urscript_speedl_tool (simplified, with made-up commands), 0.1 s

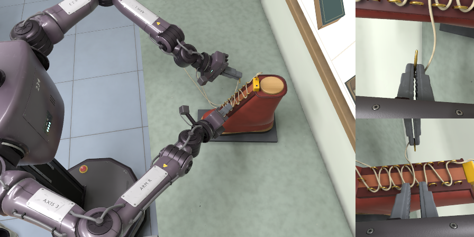R 90 902 566, 59 31 74, 49 -87 -2, 12. L 142 923 717, 87 49 -7, -49 87 3, 3. Base. Camera 1103, -7 86 51, 100 8 0

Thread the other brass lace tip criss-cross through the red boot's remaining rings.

right: speedl(in_tool([0.042, 0.011, 0.075, 0.00, 0.00, 0.00]), a=5)
right: rq_move(227)
left: speedl(in_tool([0.119, -0.012, -0.094, 0.00, 0.00, 0.00]), a=5)
left: rq_move(255)
set_base([0.000, 0.000, 0.00])
